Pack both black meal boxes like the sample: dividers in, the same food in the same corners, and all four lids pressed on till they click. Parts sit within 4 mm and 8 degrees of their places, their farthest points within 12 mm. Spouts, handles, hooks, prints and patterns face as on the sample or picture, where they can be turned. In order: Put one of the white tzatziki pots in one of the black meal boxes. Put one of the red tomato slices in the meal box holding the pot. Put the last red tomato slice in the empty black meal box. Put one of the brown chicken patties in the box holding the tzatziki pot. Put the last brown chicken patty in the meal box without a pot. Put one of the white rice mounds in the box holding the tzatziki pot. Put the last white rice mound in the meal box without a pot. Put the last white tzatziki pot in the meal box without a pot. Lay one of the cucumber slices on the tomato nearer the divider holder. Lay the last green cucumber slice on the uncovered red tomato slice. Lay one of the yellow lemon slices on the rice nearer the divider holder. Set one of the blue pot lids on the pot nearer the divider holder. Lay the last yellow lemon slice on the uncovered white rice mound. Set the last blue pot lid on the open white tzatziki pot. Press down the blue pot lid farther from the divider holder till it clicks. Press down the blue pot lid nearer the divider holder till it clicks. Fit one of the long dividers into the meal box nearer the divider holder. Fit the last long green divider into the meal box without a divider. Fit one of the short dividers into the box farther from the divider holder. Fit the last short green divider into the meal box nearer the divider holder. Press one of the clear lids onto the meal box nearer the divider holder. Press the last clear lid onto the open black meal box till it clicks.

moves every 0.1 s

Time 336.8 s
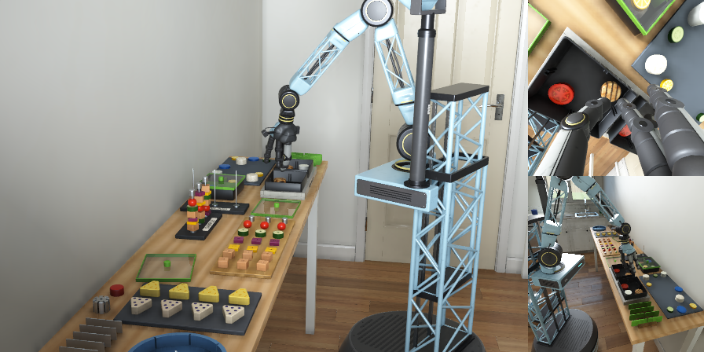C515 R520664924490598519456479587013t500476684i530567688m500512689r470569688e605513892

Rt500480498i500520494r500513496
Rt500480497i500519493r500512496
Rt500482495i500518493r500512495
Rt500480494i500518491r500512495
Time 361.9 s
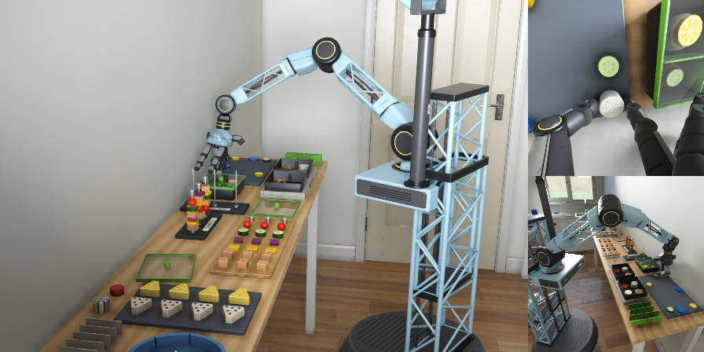C515 R454680949486598487464482408040t500459676i530625657m500523691r470624657e567560951

Rt500506499m500499500
Rt500507499
Rt500507499
Rt500506499
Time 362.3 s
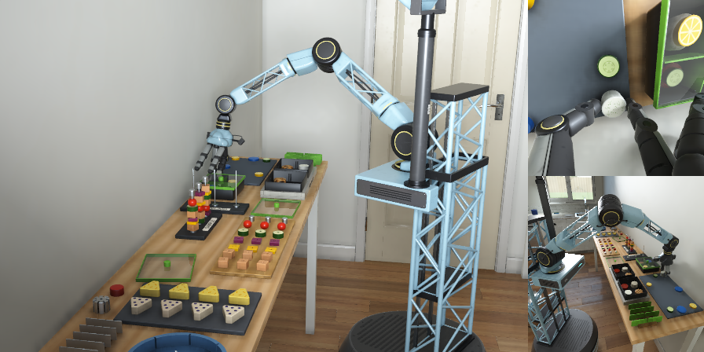C515 R454680949486598487464482408038t500464676i530625657m500525691r470624657e567560951

hold
Rt500503499
hold
hold
R500496500
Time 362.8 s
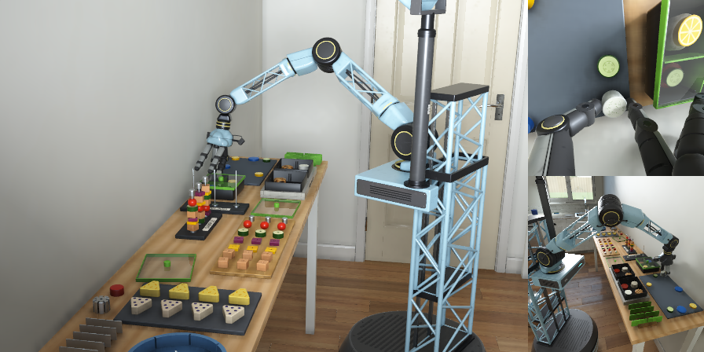C515 R454680949486598487464482408038t500465675i530625657m500526691r470624657e567560951

R500491500
R500488500
R501488500
R501492500
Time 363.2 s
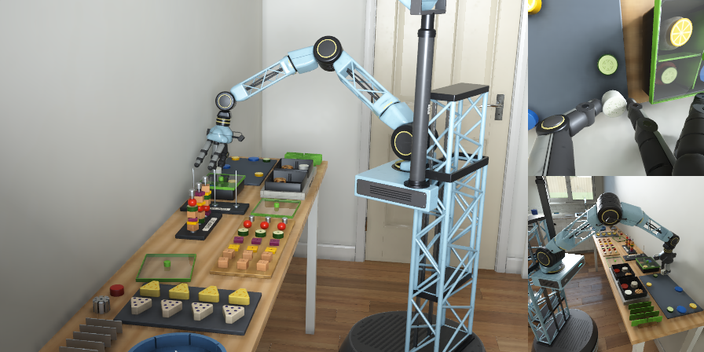C515 R454676949485598487464482408038t500465675i530625657m500526691r470624657e568558951

hold
hold
hold
R500491500
